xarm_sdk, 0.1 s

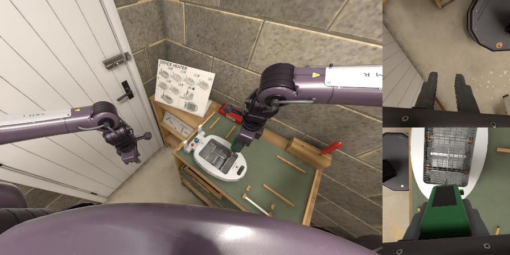R 409 -163 274, 0 1 -100, 92 -40 0, 42. L 353 276 158, 0 0 -100, -93 -36 0, 24. Base. Head 5 54. Camera 130 7 740, 58 5 -81, 9 -100 0
right.set_servo_cartesian([408.7, -163.5, 274.3, -180.0, -0.4, 66.5])
right.set_gripper_position(323)
left.set_servo_cartesian([353.0, 276.2, 157.8, -179.9, 0.1, -68.8])
left.set_gripper_position(185)
base.move(0.0, 0.0, 0.0)
head.move(4.9, 54.0)

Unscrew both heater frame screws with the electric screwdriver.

right.set_servo_cartesian([386.8, -194.8, 275.9, -179.9, -0.2, 66.5])
right.set_gripper_position(241)
left.set_servo_cartesian([352.7, 276.3, 158.1, -179.9, 0.1, -68.8])
base.move(-0.1, 0.1, 0.0)
